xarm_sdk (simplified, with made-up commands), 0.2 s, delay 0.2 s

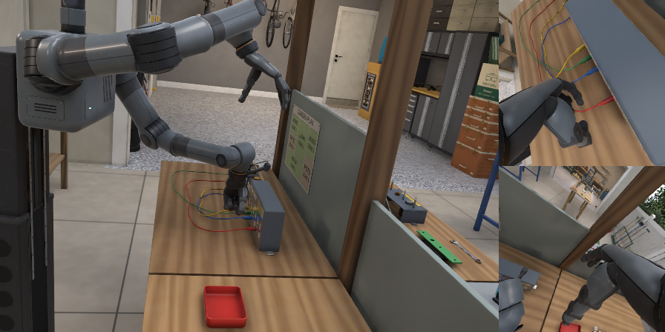R 586 22 511, 0 0 -100, 100 0 0, 96, tips 17 -13 122, 29 106 123, 6 107 125, -18 107 121. L 555 146 95, 18 -43 -88, 34 -81 47, 18, tips 17 -23 108, 26 -70 109, 6 -44 75, -13 -41 67. Base. Camera 592 -1207 705, -2 95 -30, 99 6 13
right.set_servo_cartesian([585.6, 22.3, 510.6, -180.0, 0.0, 90.0])
right.set_gripper_position(850)
right.move_thumb(16.8, -12.7, 121.9)
right.move_index(29.1, 106.0, 123.5)
right.move_middle(5.6, 107.0, 124.6)
right.move_ring(-18.0, 106.8, 121.1)
left.set_servo_cartesian([554.5, 146.2, 95.5, 151.9, 0.1, 22.6])
left.set_gripper_position(155)
left.move_thumb(16.9, -23.0, 107.5)
left.move_index(26.1, -70.0, 109.0)
left.move_middle(5.6, -44.0, 74.7)
left.move_ring(-13.1, -40.5, 66.5)
base.move(0.0, 0.0, 0.0)

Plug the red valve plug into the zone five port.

right.set_servo_cartesian([585.5, 22.0, 510.7, -180.1, 0.0, 90.0])
left.set_servo_cartesian([533.0, 141.4, 113.6, 157.1, 0.9, 6.7])
left.set_gripper_position(182)
left.move_thumb(16.9, -19.8, 107.6)
left.move_index(26.0, -71.5, 108.9)
left.move_middle(5.6, -43.9, 74.1)
left.move_ring(-13.2, -40.6, 66.6)
